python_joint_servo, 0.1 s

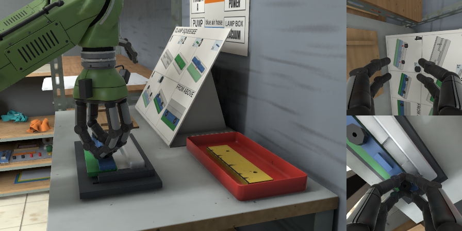R joints -5 -10 28 100 105 165 152, 422 -167 929, 0 0 -100, 74 -68 0, 0, tips 20 -2 146, 18 8 146, -18 4 145, -18 -3 146. L joints 10 -24 44 99 154 89 -39, 559 279 1023, 69 12 -71, 72 -9 68, 55, tips 18 35 146, 18 -35 147, -18 -35 146, -18 35 147. Torso joints 796. Base. Camera 330 -816 1155, 32 91 -25, 94 -33 -2
right.servo_j([-0.089, -0.173, 0.484, 1.754, 1.824, 2.885, 2.657])
right.gripper.move(0.000)
right.move_thumb(0.020, -0.002, 0.146)
right.move_index(0.018, 0.008, 0.146)
right.move_middle(-0.018, 0.004, 0.145)
right.move_ring(-0.018, -0.003, 0.146)
left.servo_j([0.167, -0.416, 0.775, 1.725, 2.682, 1.556, -0.673])
left.gripper.move(0.055)
left.move_thumb(0.018, 0.035, 0.146)
left.move_index(0.018, -0.035, 0.147)
left.move_middle(-0.018, -0.035, 0.146)
left.move_ring(-0.018, 0.035, 0.147)
torso.move(0.796)
base.move(0.000, 0.000, 0.000)

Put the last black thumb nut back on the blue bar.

right.servo_j([-0.089, -0.171, 0.483, 1.752, 1.829, 2.881, 2.650])
right.move_thumb(0.019, 0.004, 0.142)
right.move_index(0.018, -0.004, 0.141)
right.move_middle(-0.018, -0.005, 0.141)
right.move_ring(-0.018, 0.007, 0.140)
left.servo_j([0.167, -0.414, 0.775, 1.723, 2.681, 1.556, -0.672])
left.move_middle(-0.018, -0.035, 0.147)
